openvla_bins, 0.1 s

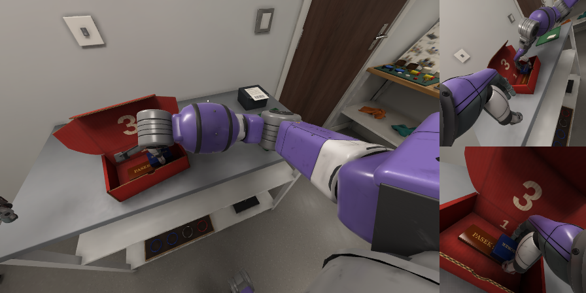R -207 25 499, -3 63 78, -55 -66 51, 50, tips 15 14 124, 21 79 126, 4 79 126, -13 79 122. L -373 141 233, 6 54 84, -29 82 -50, 40, tips 15 -19 125, 21 -75 125, 4 -74 125, -12 -75 121. Base. Head -33 48. Camera 442, 0 -67 -74

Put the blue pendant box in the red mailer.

128 131 132 127 129 127 93 128 128 128 128 128 128 128 128 128 128 128 128 128 128 128 128 128 128 108 128 128 128 128 128 128 128 128 128 128 128 128 128 128 128 128 128
